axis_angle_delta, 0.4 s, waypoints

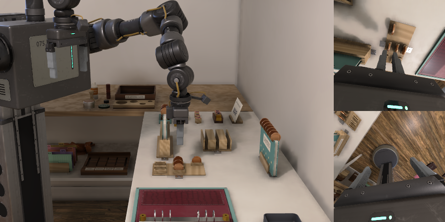R 353 -161 342, 0 0 -100, 0 -100 0, 110. L 580 90 93, -1 0 -100, 53 -85 -1, 16. Camera 1223 -1036 570, -50 82 -28, 85 52 0

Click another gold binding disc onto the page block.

right position: 0.0 0.0 0.0; rotation: 0.27 0.34 -0.90 0.1
left position: -0.1 0.2 -6.2; rotation: -0.31 -0.95 0.06 0.4
